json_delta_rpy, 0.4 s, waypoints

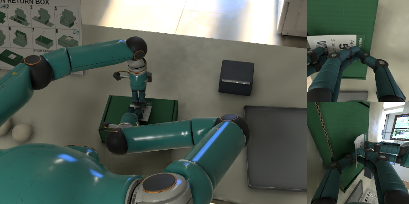R 479 -28 107, 81 8 -57, 57 7 82, 0, tips 0 -9 147, 12 4 144, -12 4 145. L 563 -20 99, -1 0 -100, 100 9 -1, 0, tips 0 4 144, 12 -4 146, -12 -4 146. Base. Camera -245 -333 1061, 63 21 -75, 25 -97 -6

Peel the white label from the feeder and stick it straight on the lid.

{"right": {"thumb": {"thumb_x": 0.0, "thumb_y": 10.6, "thumb_z": -5.4}, "index": {"index_x": 0.0, "index_y": -8.6, "index_z": -4.0}, "middle": {"middle_x": 0.0, "middle_y": -9.5, "middle_z": -4.6}}, "left": {"position": {"x": -0.1, "y": 0.2, "z": -8.9}, "rotation": {"roll": -0.1, "pitch": -0.2, "yaw": 0.0}, "thumb": {"thumb_x": 0.0, "thumb_y": -0.4, "thumb_z": -0.8}, "index": {"index_x": 0.0, "index_y": 0.9, "index_z": -0.8}, "middle": {"middle_x": 0.0, "middle_y": 0.8, "middle_z": -0.7}}}
